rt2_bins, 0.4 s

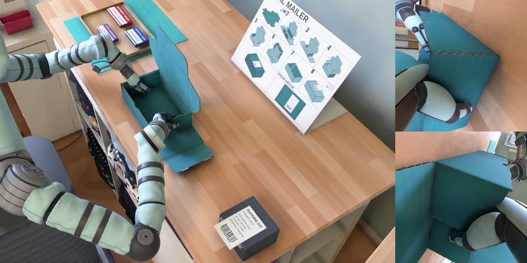R 550 -104 42, 85 4 -53, -6 100 -2, 0, tips 15 35 104, 17 45 105, 4 43 105. L 539 110 21, 53 5 -85, -5 100 3, 4, tips 12 -33 103, 18 -49 105, 3 -50 105. Base. Camera 143 -912 1108, 33 54 -78, 86 -52 0

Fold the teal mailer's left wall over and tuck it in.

0 128 128 128 128 138 127 255 126 115 136 128 137 133 128 135 133 128 128 128 128 128 128 255 128 128 128 128 128 128 128 128 128 128 128 128
